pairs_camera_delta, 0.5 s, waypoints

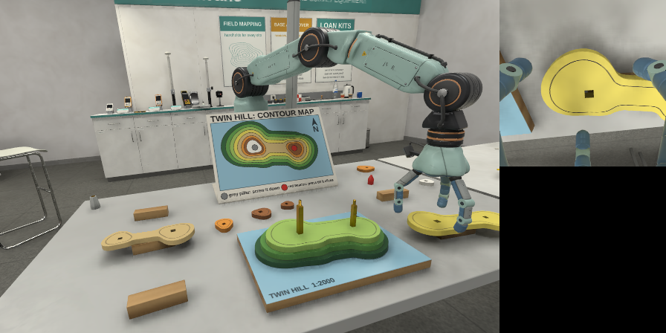R 403 98 548, 5 96 28, 92 6 -38, 111, tips 0 -64 147, 55 31 147, -55 32 147. Base. Camera 1128, -5 -96 -28

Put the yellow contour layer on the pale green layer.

position x=+2 y=+19 z=+5 rotation rx=-0.1 ry=+0.1 rz=-0.1 grip=-1 thumb thumb_x=+0 thumb_y=+0 thumb_z=+0 index index_x=+0 index_y=+0 index_z=+0 middle middle_x=+0 middle_y=+0 middle_z=+0 | base forward=+0 left=+0 turn_left=+0.0
